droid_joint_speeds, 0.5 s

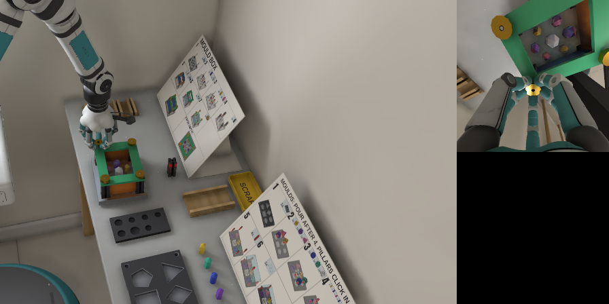R joints -28 32 126 0 22 -160, 423 190 115, 0 0 -100, -99 -13 0, 22, tips 0 -17 147, 16 -5 146, 12 16 147, -12 17 147, -18 -6 146. Torso joints 780. Base. Camera 204 -952 1335, 36 60 -72, 92 -36 15

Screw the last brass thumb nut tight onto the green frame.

[0.00, 0.05, -0.01, 0.00, -0.04, 0.00, 0.95, 0.000, 0.000, 0.000, 0.000, 0.000, 0.000, 0.000, 0.000, 0.000, 0.000, 0.000, 0.000, 0.000, 0.000, 0.000, 0.000, 0.000, 0.000, 0.000]
